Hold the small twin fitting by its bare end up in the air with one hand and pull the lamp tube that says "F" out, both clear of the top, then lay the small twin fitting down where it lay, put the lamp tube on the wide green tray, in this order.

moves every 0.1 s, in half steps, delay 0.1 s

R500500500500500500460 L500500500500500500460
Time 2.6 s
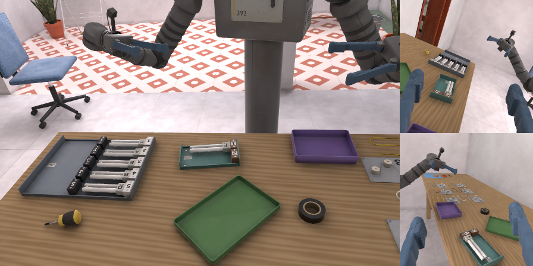C536 R457584480584507447450472418124e442626572 L581588437400507501499479598124e648631504

R502508490506504501460 L487504499500500496460
R507522475515512500460 L469512495498502490460
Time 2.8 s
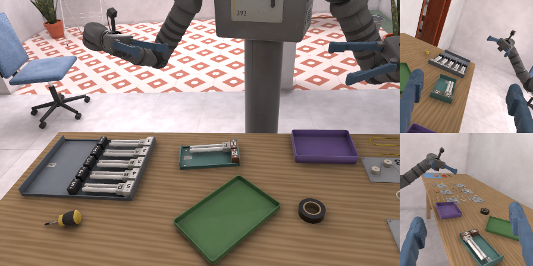C536 R457584480584507447450472418124e442626572 L581588437400507501499479598124e648631504

R511536459523518501500 L451518492495502482460
R513546449528524501460 L439524489494502480460
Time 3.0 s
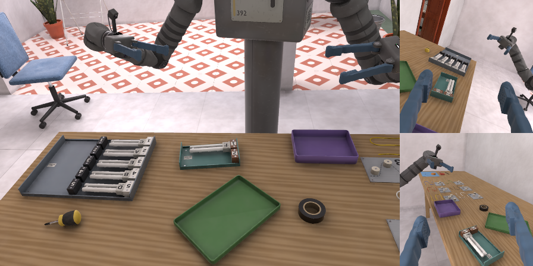C536 R458587477582510444447477418103e442626572 L578589436401510501499480598087e649631503

R515550445530526502460 L434526486493502477468
R516552444531528503460 L432528481493502475500
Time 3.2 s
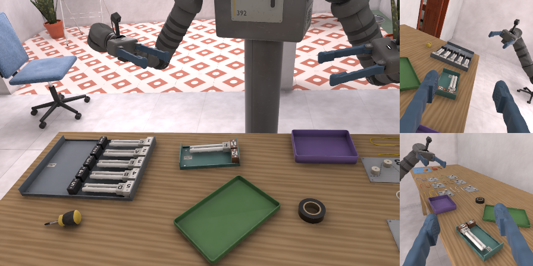C536 R459591472578516439441484421084e443627571 L572591435402517502499482598084e650630500

R516552444531528503460e517512486 L433528478493502475500e503488434
R513552445531528503469e514512482 L432528475493502475500
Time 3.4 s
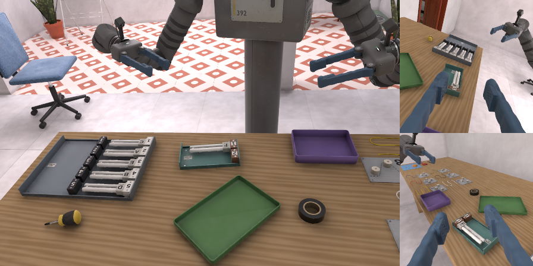C536 R461596467572523435435491425042e445628571 L566594433403525503498484599052e650629495

R515552445531528503500e511510479 L432528477495502476500
R515552445531528503500e506506476 L429526478494502478500
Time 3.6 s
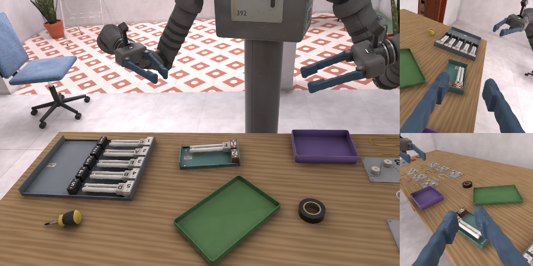C536 R462602461565532431427500431024e446630568 L558597431406534503499486599052e650628485

R515550445531528503500e501504472 L427524481494502478500
R515550445531528503500e499502467 L428522486493502477500
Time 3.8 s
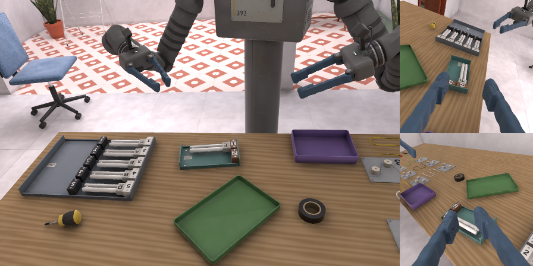C536 R464605457561537430423504436024e447630567 L553599429408539504499488599052e650627482

R515550445531528503500e497500462 L428520490493502477500
R514550447531526503500e496500455 L426518494493502477500
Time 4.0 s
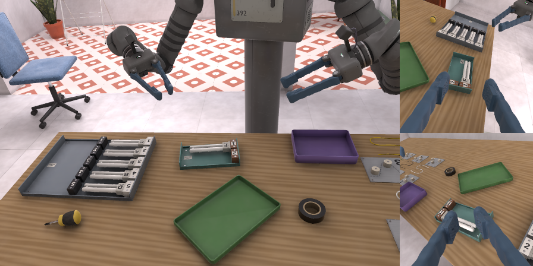C536 R465610452554545429418510444024e447630564 L546601428411546504499490599052e648625475

R514552447532526501500 L426516500494502478500
R514552447532528501500 L425516507494502478500
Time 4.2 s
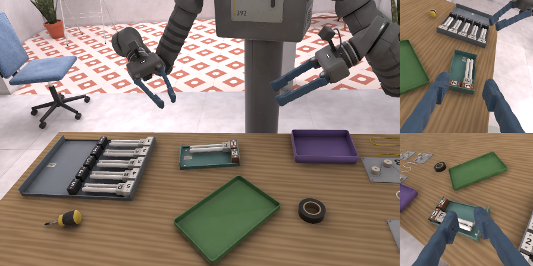C536 R467616446547554430413516454024e446630558 L538603428416554503499493600052e644622463

R514552447531528503500e472480449 L426516514494502478500
R514550447533528504500e457466449 L428516521493502477500
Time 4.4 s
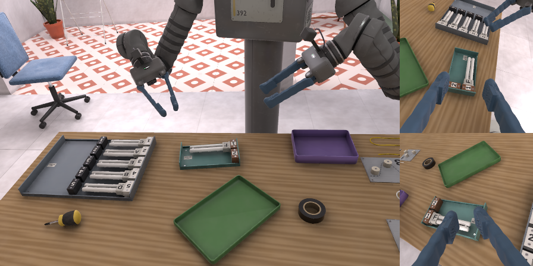C536 R468621441541561432409520464024e445629553 L531605429420559503500494600052e640620456

R513560449531524505500e454462451 L432514527494502478500
R515570450525522502500e465468454 L438514532494502478500
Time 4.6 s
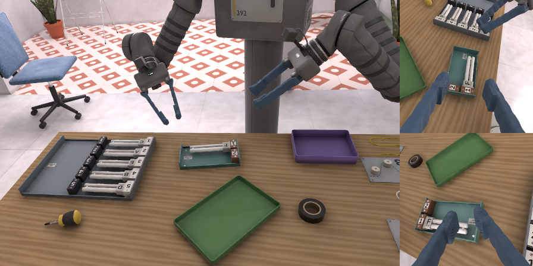C536 R469624437536567435407522471024e442628550 L526606431423564502500496600052e637618453

R515576456519516502500e479478469 L447512531494502480500
R512570468e489488484 L454510530495502482500
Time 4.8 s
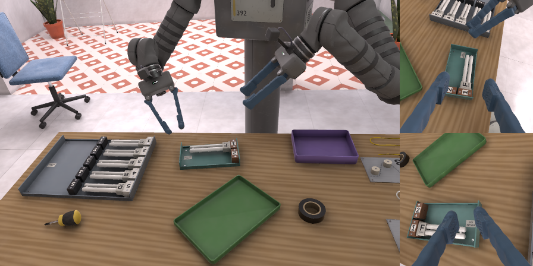C536 R471633431530573439405523480024e438623544 L519607434429570502500498600052e629615444

R508550482e494496498 L469506521497502488500
R503526493e497498503 Le483484479
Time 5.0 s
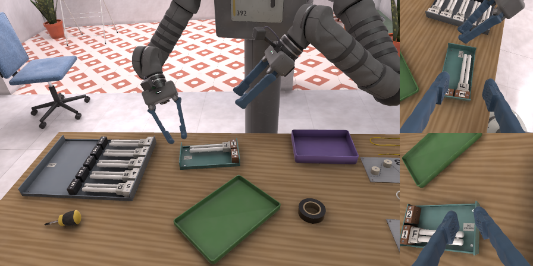C536 R472638429529574440404523482024e437623544 L516608436432574501501500600052e624613441

R501510498500500500500
L500500500500500500500
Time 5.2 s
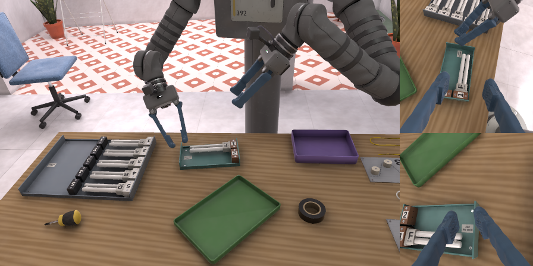C536 R472639429529574440404523482024e437623544 L515608437433574501501500600052e624612439

R500500500
hold
R499510497e498498504
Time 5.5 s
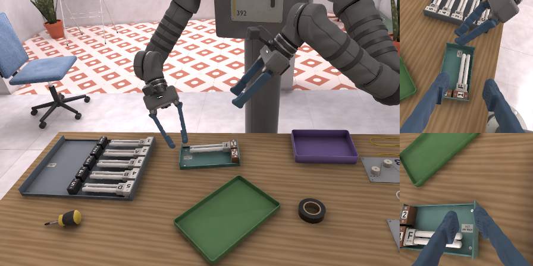C536 R472639429529574440404523482024e437623544 L515608437433574501501500600052e624612439

R499528493e493496506
R498542490e497498507
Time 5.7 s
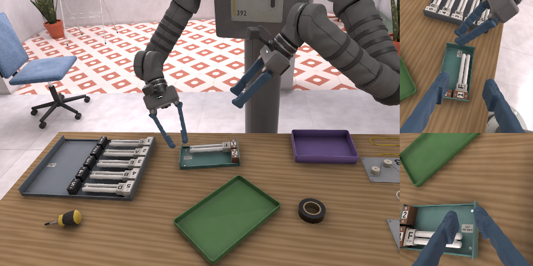C536 R472640429529574440404523482024e437622544 L515608437433574501501500600052e624612439

R498548488e506506507
R498546488
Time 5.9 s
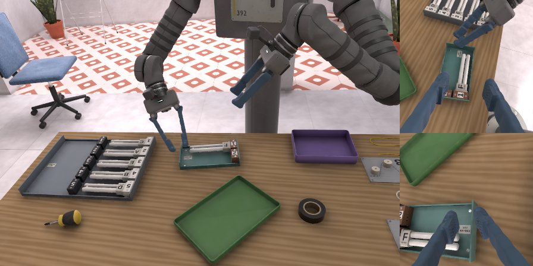C536 R472644428529574440404523482024e437623545 L515608437433574501501500600052e624612439

R500540491
R501528494
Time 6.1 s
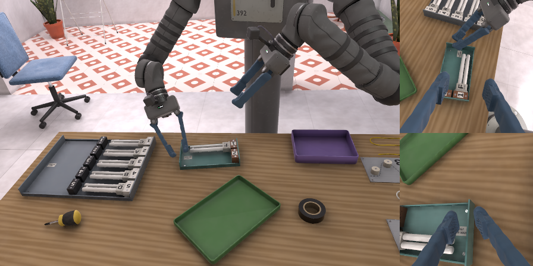C536 R472649426530574440404523482024e438624545 L515608437433574501501500600052e624612439

hold
hold
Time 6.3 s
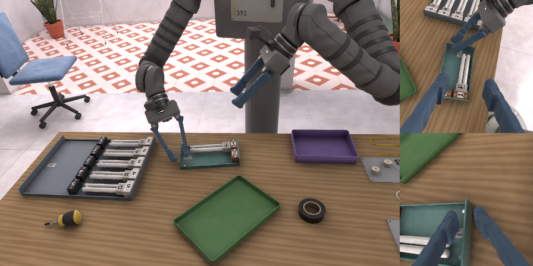C536 R472651426530574440404523482024e439624545 L515608437433574501501500600052e624612439

R500502500500500500476
hold
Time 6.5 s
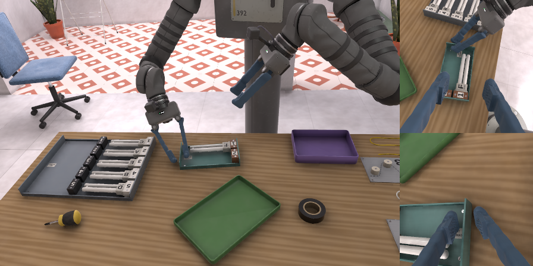C536 R472651426530574440404523482024e439624545 L515608437433574501501500600052e624612439

hold
hold
hold
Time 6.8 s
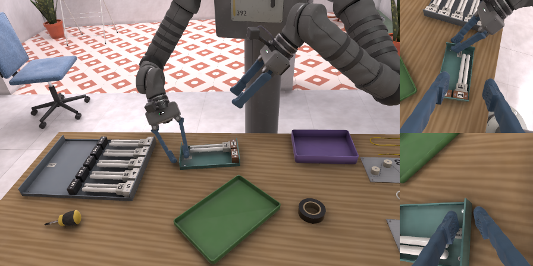C536 R472652426530574440404523482022e439624545 L515608437433574501501500600052e624612439

hold
hold
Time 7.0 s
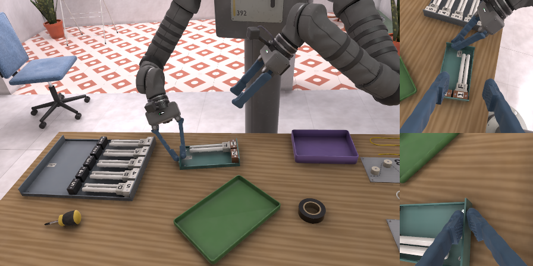C536 R472652426529574440404523482003e439624545 L515608437433574501501500600052e624612439

R500488500 L494508499
R500470500 L485518500
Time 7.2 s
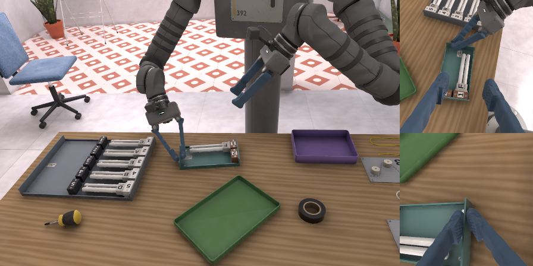C536 R472652426529574440404523482003e439624545 L515608437433574501501500600052e624612439

R498442499 L473532501e496500498
R500418500 L464542502e493504501
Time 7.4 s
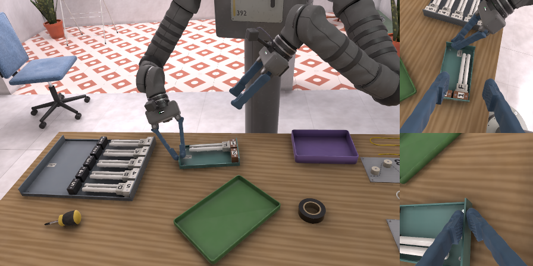C536 R472650426529574440404523482002e438624544 L514610437433574501501500600052e623612440

R500406500 L464546502
R502410501 L467540501
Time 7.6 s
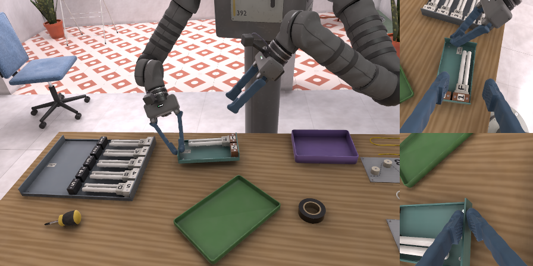C536 R472643426529574440404522482002e436621543 L511613437433574501501500600052e623612440

R500434500 L478528501
R500464500
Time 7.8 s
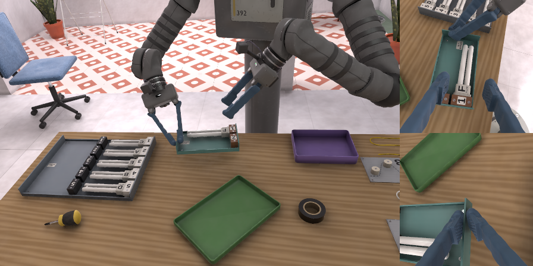C536 R472635426529574440404523482002e433618540 L508617437433574501501500600052e621614441

hold
R500496500
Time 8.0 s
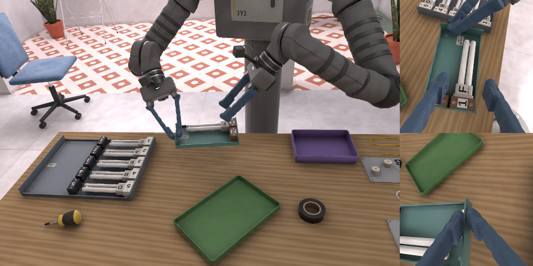C536 R472630426529575440404523482002e431616538 L506619437433574501501500600052e621615441

hold
hold
L498508499
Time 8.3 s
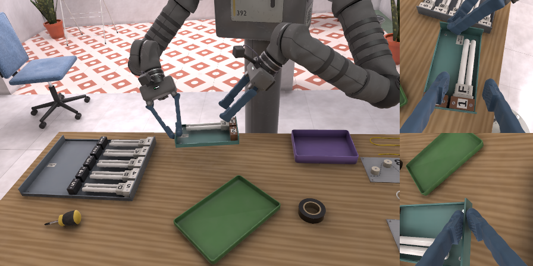C536 R472630426529574440404523482002e431616538 L506619437433574501501500600052e621615441

L494522499499500502500
L490534502
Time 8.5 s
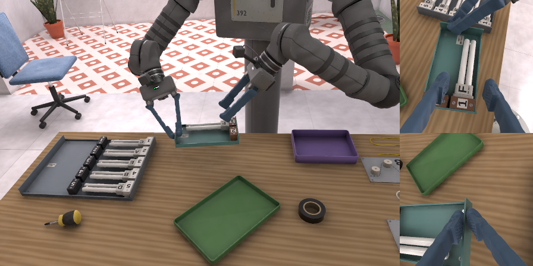C536 R472630426529574440404523482002e431616538 L506619437433574501501500600052e621615441

L488540502
L489538500
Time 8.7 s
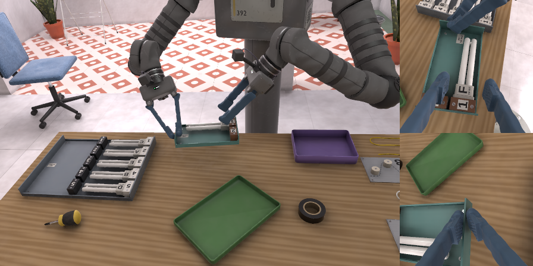C536 R472630426529574440404523482003e431616538 L505622437432574501501500600052e621617443

L491532500
L495520502
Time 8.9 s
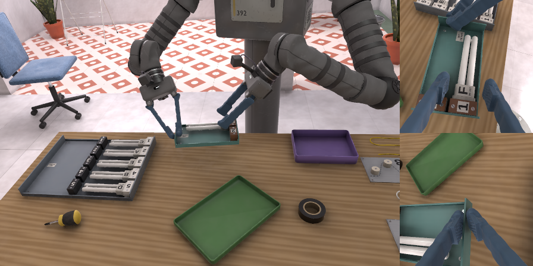C536 R472630426529574440404523482003e431616538 L504626437432574501501500600052e621619445

L497510501
hold
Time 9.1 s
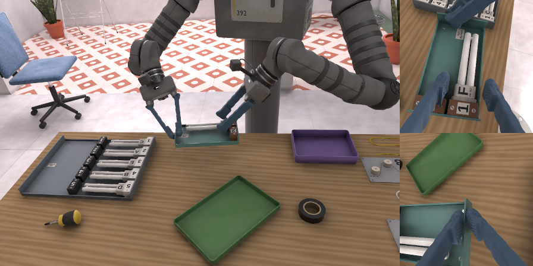C536 R472630426529574440404523482003e431616538 L504628437432574501501500600052e621619446

L500500500499498502460
L500500500499500502460
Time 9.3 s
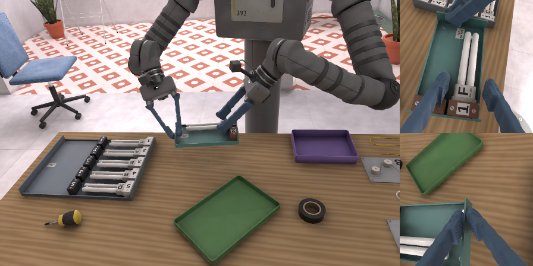C536 R472630426529574440404523482003e431616538 L504628437432574501501500600052e621619446

L500500500500500500460
hold
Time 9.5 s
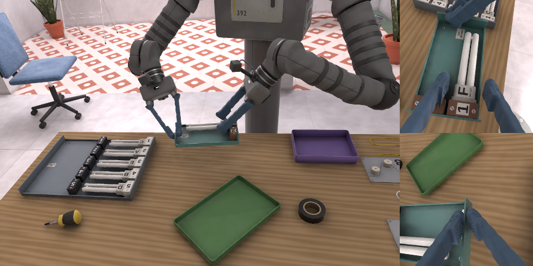C536 R472630426529574440404523482003e431616538 L504628437432573500501500600052e621620446

L500500500500500500460
L500500500500500500490
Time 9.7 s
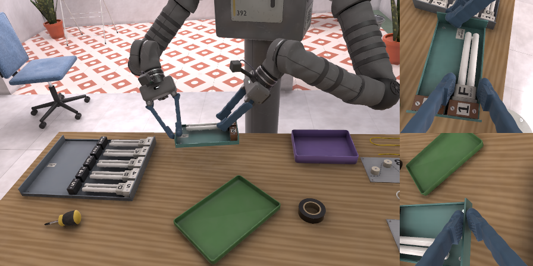C536 R472630426529574440404523482003e431616538 L504628437432574501501500600031e621619446

R500498500499502497500 L500500500500500500490
L496500500500500500490
